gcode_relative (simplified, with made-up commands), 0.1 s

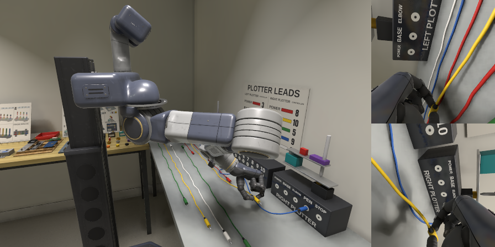R 429 -288 59, 2 -65 -76, 100 0 3, 1, tips 18 35 106, 19 57 108, 7 45 62, -10 43 56, -22 42 51. L 423 462 20, 3 65 -76, -100 -1 -4, 0, tips 17 -35 107, 19 -58 109, 7 -44 68, -10 -40 61, -21 -39 55. Base. Camera 39 -736 486, 29 92 -27, 95 -30 -1

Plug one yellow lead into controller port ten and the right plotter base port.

T1 G91 G1 X0.0 Y0.0 Z0.0 A0.0 B0.0 C0.0 S0.0
T2 G91 G1 X-0.5 Y-2.9 Z10.0 A0.0 B0.0 C0.0 S0.1
T2 M100 (thumb) 0.1 0.9 0.9
T2 M100 (little) 0.2 -0.1 -1.4
